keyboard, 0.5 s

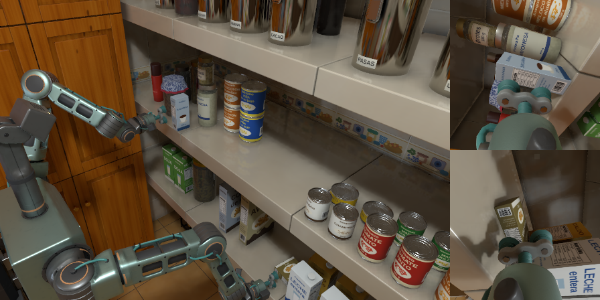R 211 1114 789, 85 9 52, 8 -100 5, 40. L -238 619 1203, 68 0 73, 0 100 -1, 40. Camera 1164, 1 55 84, 100 -2 0

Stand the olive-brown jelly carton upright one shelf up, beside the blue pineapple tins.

R> d31 f6 w19 x40
